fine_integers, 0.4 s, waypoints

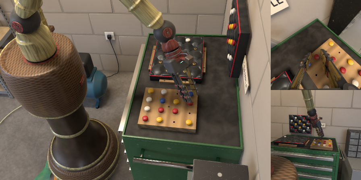R 767 -181 58, 39 -31 -87, -62 -78 0, 36. Camera 770 -910 899, -20 64 -74, 98 18 -11
76743,-18120,5757,27214,-9520,7211,3600

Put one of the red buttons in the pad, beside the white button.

76580,-18233,2646,27204,-9515,7211,3600
